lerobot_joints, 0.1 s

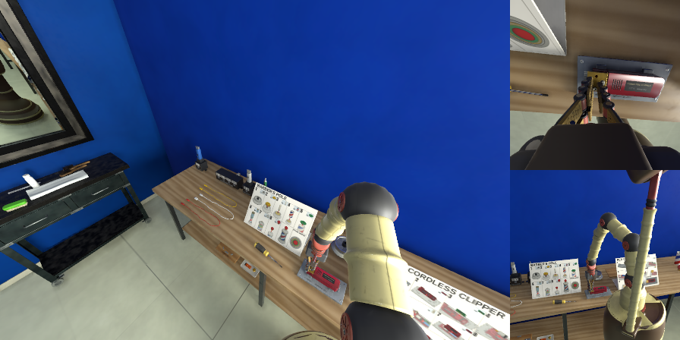R joints 24 15 47 98 1 21 12, 448 -182 68, -1 1 -100, -60 -80 0, 7. Torso joints 306. Base. Camera 64 176 1014, 80 -13 -59, -16 -99 0
{"j1.pos": 23.8, "j2.pos": 14.8, "j3.pos": 47.3, "j4.pos": 97.8, "j5.pos": 0.6, "j6.pos": 20.6, "j7.pos": 12.3, "grip.pos": 6, "t1.pos": 306.3, "forward.pos": 0.0, "left.pos": 0.0, "turn_left.pos": 0.0}

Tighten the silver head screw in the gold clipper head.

{"j1.pos": 24.1, "j2.pos": 14.6, "j3.pos": 47.5, "j4.pos": 98.0, "j5.pos": -0.3, "j6.pos": 20.0, "j7.pos": 41.9, "grip.pos": 0, "t1.pos": 306.2, "forward.pos": 0.1, "left.pos": 0.1, "turn_left.pos": 0.0}
